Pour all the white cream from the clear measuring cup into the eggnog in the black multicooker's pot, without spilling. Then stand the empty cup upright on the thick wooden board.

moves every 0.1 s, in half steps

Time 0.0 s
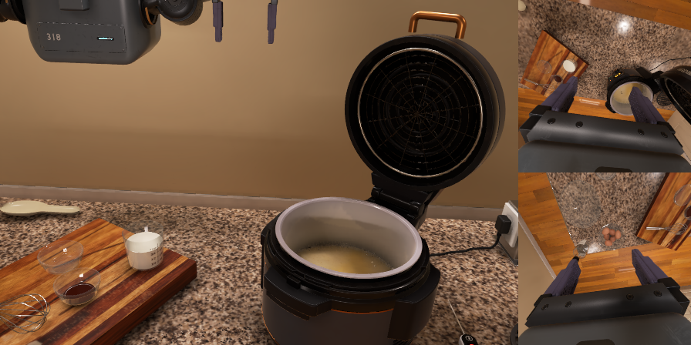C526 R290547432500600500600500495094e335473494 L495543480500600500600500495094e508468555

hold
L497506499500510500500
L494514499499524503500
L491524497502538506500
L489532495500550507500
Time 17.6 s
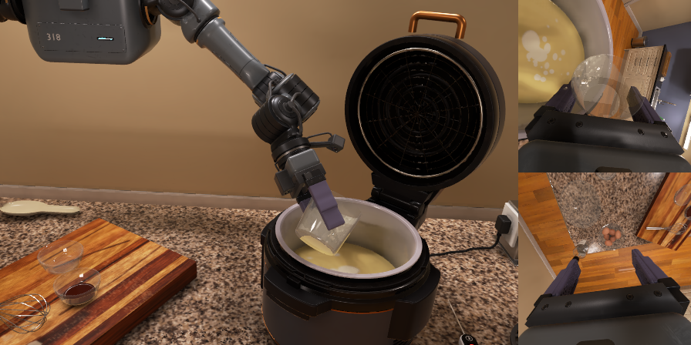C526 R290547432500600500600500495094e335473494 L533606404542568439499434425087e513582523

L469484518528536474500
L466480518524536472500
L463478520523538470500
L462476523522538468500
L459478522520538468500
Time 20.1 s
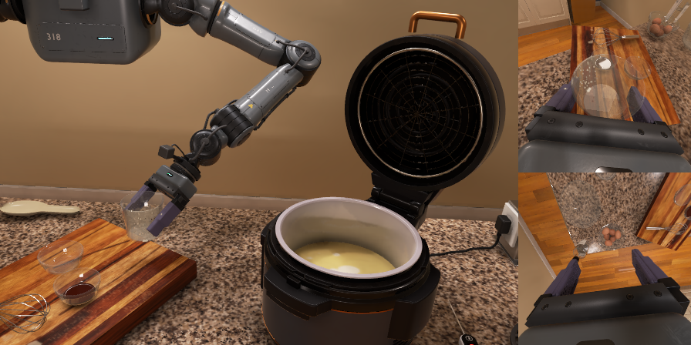C526 R290547432500600500600500495094e335473494 L441636449440557444432500574087e528566542

L487580516500516500500
L494568509500508500500
L498554504
L499542503
L498530501
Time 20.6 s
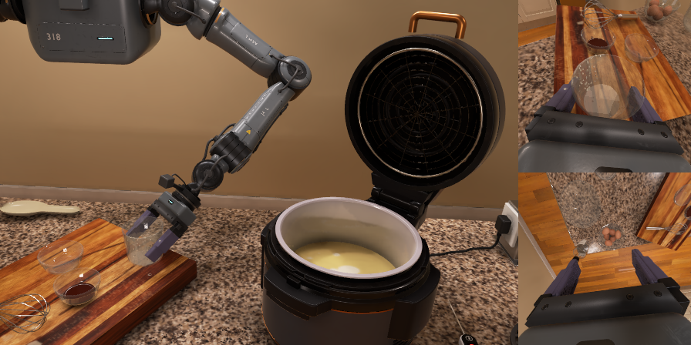C526 R290547432500600500600500495094e335473494 L439652451437557448437500577087e523576542

L500518500
L502508499
hold
L500500500
hold
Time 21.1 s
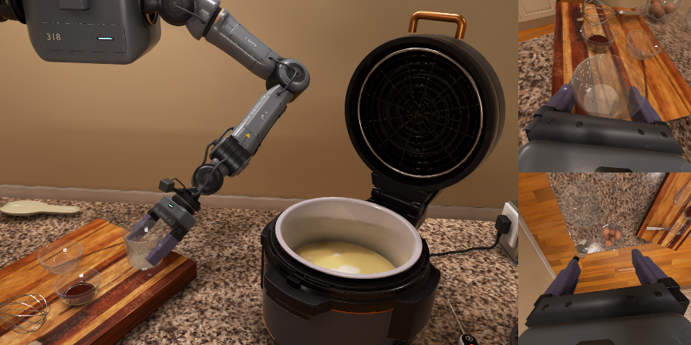C526 R290547432500600500600500495094e335473494 L440653451437557448437500577087e522578542

L500500500500500500510
hold
hold
hold
hold
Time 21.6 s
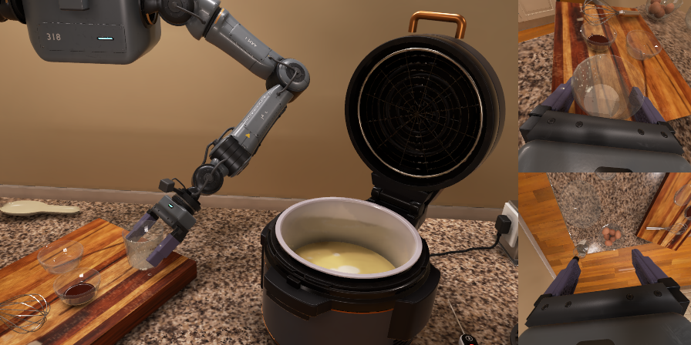C526 R290547432500600500600500495094e335473494 L440653451437557448437500577094e522578542

hold
L501498502
L511490509
L524478518
L538464528
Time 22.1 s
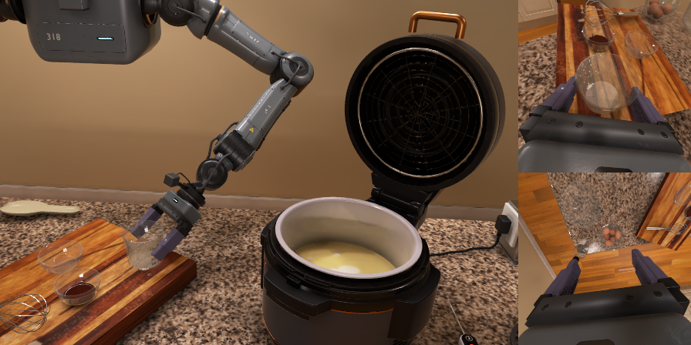C526 R290547432500600500600500495094e335473494 L443650454437557448436500577094e524574544

L542452535
L543442536
L541436533
L534434526
L526438521
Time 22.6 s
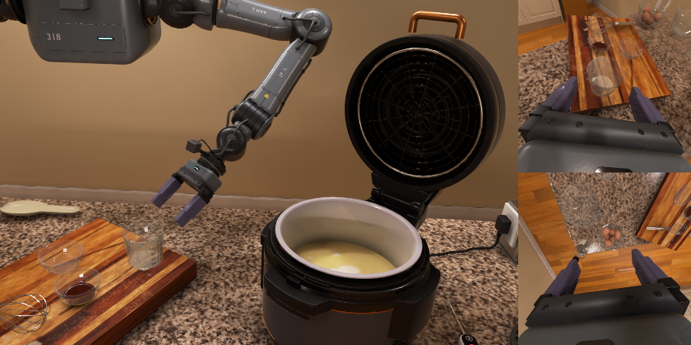C526 R290547432500600500600500495094e335473494 L453635462437557448436500577094e535547544

L514450514
L507464507
L502482503
L501494502
hold
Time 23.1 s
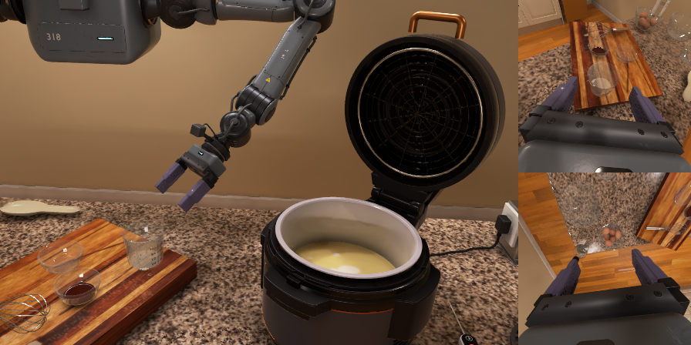C526 R290547432500600500600500495094e335473494 L455626464437557448437500577094e536532539

hold
hold
hold
hold
hold
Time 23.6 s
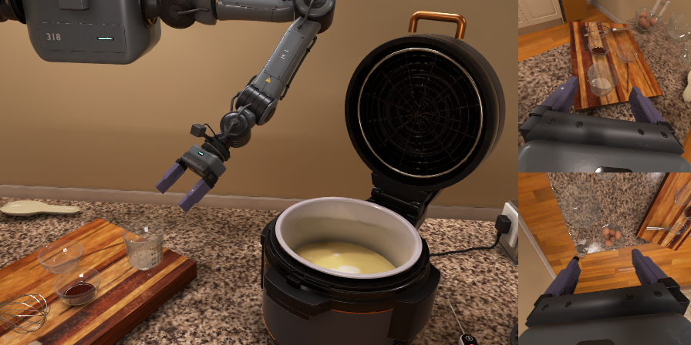C526 R290547432500600500600500495094e335473494 L455626464437557448437500577094e536532539

hold
hold
hold
hold
hold
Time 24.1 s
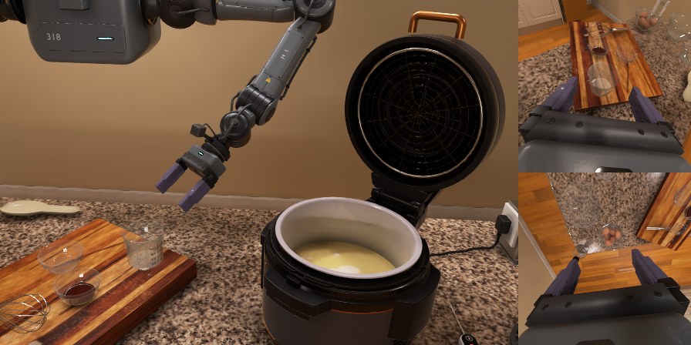C526 R290547432500600500600500495094e335473494 L455626464437557448437500577094e536532539

hold
hold
hold
hold
hold
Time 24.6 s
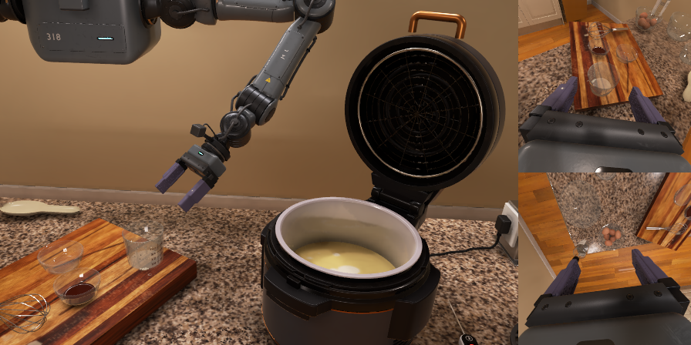C526 R290547432500600500600500495094e335473494 L455626464437557448437500577094e536532539

done
